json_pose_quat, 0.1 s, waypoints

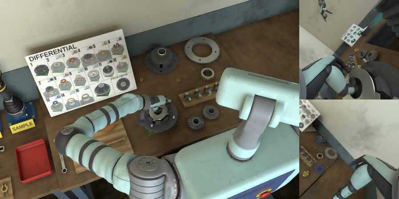R 305 -455 443, -1 0 -100, 100 0 -1, 61, tips 13 -11 103, 13 89 104, 5 37 63. L 407 26 94, 4 -34 -94, -6 94 -34, 9, tips 15 -24 91, 15 -53 91, 5 -37 55. Base. Camera -156 301 1180, 49 -18 -85, -37 -93 -1
{"right": {"position": [0.305, -0.455, 0.443], "rotation": [0.004, -0.707, -0.707, 0.001], "gripper": 0.061, "thumb": [0.013, -0.011, 0.103], "index": [0.013, 0.089, 0.104], "middle": [0.005, 0.037, 0.063]}, "left": {"position": [0.407, 0.026, 0.094], "rotation": [0.013, -0.034, 0.985, -0.171], "gripper": 0.009, "thumb": [0.015, -0.024, 0.091], "index": [0.015, -0.053, 0.091], "middle": [0.005, -0.037, 0.055]}, "base": [0.000, 0.000, 0.000]}

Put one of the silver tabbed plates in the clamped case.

{"right": {"rotation": [0.001, -0.707, -0.707, 0.000], "thumb": [0.013, -0.010, 0.103], "index": [0.014, 0.089, 0.104]}, "left": {"position": [0.406, 0.027, 0.085], "rotation": [0.010, -0.026, 0.986, -0.166], "gripper": 0.000, "thumb": [0.015, -0.026, 0.089], "index": [0.016, -0.049, 0.090], "middle": [0.005, -0.036, 0.055]}, "base": [0.000, -0.001, -0.001]}
